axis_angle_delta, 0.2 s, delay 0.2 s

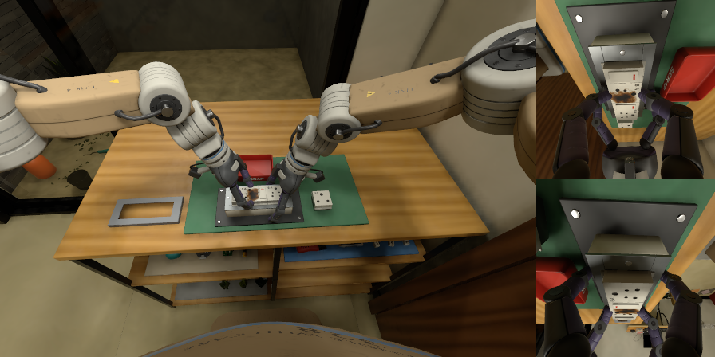R 419 -27 868, -2 38 -93, -100 -1 2, 92, tips 0 -55 146, 0 54 147. L 419 26 908, 0 -37 -93, 100 0 0, 37, tips 0 26 145, 0 -27 146. Base. Camera 96 -4 1385, 61 -3 -79, -5 -100 0

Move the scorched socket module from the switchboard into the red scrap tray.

right position: -0.1 -0.1 0.1; rotation: -0.25 -0.97 0.00 1.1; gripper: 9.1; thumb: 0.0 0.1 -0.1; index: 0.0 -0.1 0.1
left position: 0.0 0.0 1.7; rotation: -0.82 0.57 -0.06 0.4; gripper: 2.2; thumb: 0.0 -3.6 -1.8; index: 0.0 5.0 -2.9
base: 0.0 0.0 0.0
